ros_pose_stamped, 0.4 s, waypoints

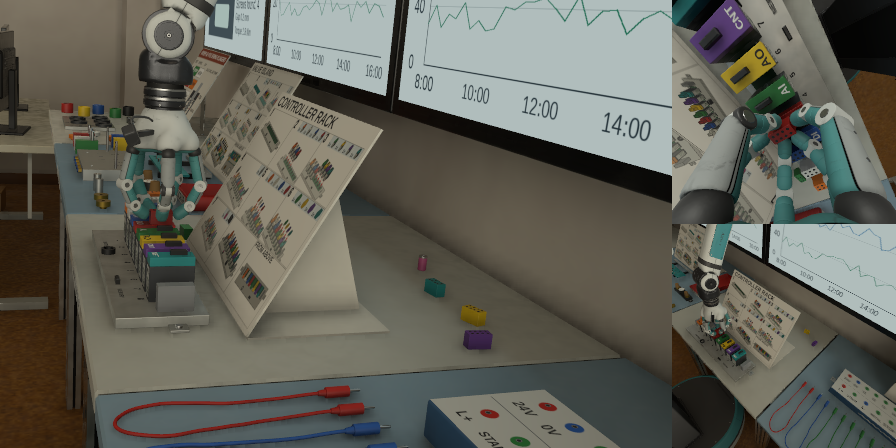R 263 -11 875, -1 -2 -100, -7 100 -2, 20, tips 0 -19 145, 24 -7 145, 9 15 145, -9 15 145, -26 -8 145. Base. Camera 124 -1185 1160, 32 92 -24, 95 -31 9
pose: {position: {x: 0.2629, y: -0.0108, z: 0.8750}, orientation: {x: 0.033, y: -0.999, z: 0.012, w: 0.004}}
gripper: {position: 0.0198}
thumb: {thumb_x: 0.0000, thumb_y: -0.0187, thumb_z: 0.1455}
index: {index_x: 0.0240, index_y: -0.0071, index_z: 0.1448}
middle: {middle_x: 0.0094, middle_y: 0.0152, middle_z: 0.1449}
ring: {ring_x: -0.0093, ring_y: 0.0146, ring_z: 0.1454}
little: {little_x: -0.0256, little_y: -0.0076, little_z: 0.1453}
base: {forward: 0.0000, left: 0.0000, turn_left: 0.000}

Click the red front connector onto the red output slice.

pose: {position: {x: 0.2632, y: -0.0123, z: 0.8781}, orientation: {x: 0.033, y: -0.999, z: 0.012, w: 0.004}}
gripper: {position: 0.0350}
thumb: {thumb_x: 0.0000, thumb_y: -0.0248, thumb_z: 0.1467}
index: {index_x: 0.0273, index_y: -0.0082, index_z: 0.1459}
middle: {middle_x: 0.0145, middle_y: 0.0200, middle_z: 0.1461}
ring: {ring_x: -0.0161, ring_y: 0.0223, ring_z: 0.1466}
little: {little_x: -0.0294, little_y: -0.0097, little_z: 0.1464}
